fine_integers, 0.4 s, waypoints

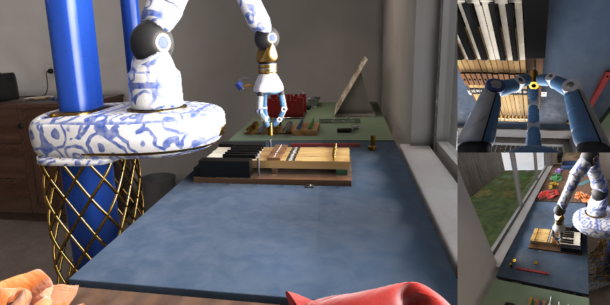R 321 253 893, 1 -2 -100, 51 86 -1, 10, tips 0 -13 146, 11 7 145, -12 7 145. Base. Camera 534 -1157 1137, -23 95 -23, 97 23 -5
32135,25340,89269,8196,30184,-292,1038,0,-1266,14565,1101,656,14492,-1244,663,14539,0,0,0

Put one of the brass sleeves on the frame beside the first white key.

31999,25413,87749,8234,30378,-216,0,0,-656,14264,258,324,14038,-331,188,14042,5,5,0
